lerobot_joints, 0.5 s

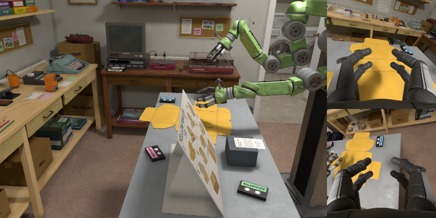R joints 13 -24 83 84 63 -126 139, 553 -227 1134, 68 17 -72, -3 -97 -26, 44, tips 18 -30 146, 18 30 146, -18 30 146, -18 -30 146. L joints 4 -28 96 21 69 -39 48, 691 127 1008, 86 -40 -31, -36 -91 20, 45, tips 18 31 146, 18 -31 146, -18 -31 146, -18 31 146. Torso joints 721. Base. Camera 961 1432 1522, -6 -91 -40, -100 6 1
{"right_j1.pos": 13.4, "right_j2.pos": -24.1, "right_j3.pos": 82.5, "right_j4.pos": 83.6, "right_j5.pos": 63.4, "right_j6.pos": -125.5, "right_j7.pos": 139.0, "right_grip.pos": 35, "right_thumb_x.pos": 18.4, "right_thumb_y.pos": -30.4, "right_thumb_z.pos": 146.5, "right_index_x.pos": 18.4, "right_index_y.pos": 30.0, "right_index_z.pos": 146.2, "right_middle_x.pos": -18.4, "right_middle_y.pos": 30.0, "right_middle_z.pos": 146.2, "right_ring_x.pos": -18.4, "right_ring_y.pos": -30.0, "right_ring_z.pos": 146.2, "left_j1.pos": 4.5, "left_j2.pos": -28.3, "left_j3.pos": 96.4, "left_j4.pos": 20.6, "left_j5.pos": 68.7, "left_j6.pos": -38.7, "left_j7.pos": 48.0, "left_grip.pos": 36, "left_thumb_x.pos": 18.4, "left_thumb_y.pos": 30.7, "left_thumb_z.pos": 146.3, "left_index_x.pos": 18.4, "left_index_y.pos": -30.6, "left_index_z.pos": 146.2, "left_middle_x.pos": -18.4, "left_middle_y.pos": -30.6, "left_middle_z.pos": 146.2, "left_ring_x.pos": -18.4, "left_ring_y.pos": 30.6, "left_ring_z.pos": 146.2, "t1.pos": 721.0, "forward.pos": 0.0, "left.pos": 0.0, "turn_left.pos": 0.0}

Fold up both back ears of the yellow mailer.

{"right_j1.pos": -4.8, "right_j2.pos": -29.2, "right_j3.pos": 78.5, "right_j4.pos": 86.7, "right_j5.pos": 42.0, "right_j6.pos": -116.7, "right_j7.pos": 145.9, "right_grip.pos": 35, "right_thumb_x.pos": 18.4, "right_thumb_y.pos": -30.1, "right_thumb_z.pos": 146.2, "right_index_x.pos": 18.4, "right_index_y.pos": 29.3, "right_index_z.pos": 146.4, "right_middle_x.pos": -18.4, "right_middle_y.pos": 30.2, "right_middle_z.pos": 146.2, "right_ring_x.pos": -18.4, "right_ring_y.pos": -30.2, "right_ring_z.pos": 146.2, "left_j1.pos": 9.0, "left_j2.pos": -3.0, "left_j3.pos": 88.5, "left_j4.pos": 7.4, "left_j5.pos": 54.6, "left_j6.pos": -55.7, "left_j7.pos": 68.1, "left_grip.pos": 36, "left_thumb_x.pos": 18.4, "left_thumb_y.pos": 30.4, "left_thumb_z.pos": 146.1, "left_index_x.pos": 18.4, "left_index_y.pos": -30.9, "left_index_z.pos": 146.3, "left_middle_x.pos": -18.4, "left_middle_y.pos": -30.9, "left_middle_z.pos": 146.3, "left_ring_x.pos": -18.4, "left_ring_y.pos": 30.9, "left_ring_z.pos": 146.3, "t1.pos": 717.1, "forward.pos": 0.0, "left.pos": 0.2, "turn_left.pos": 0.0}
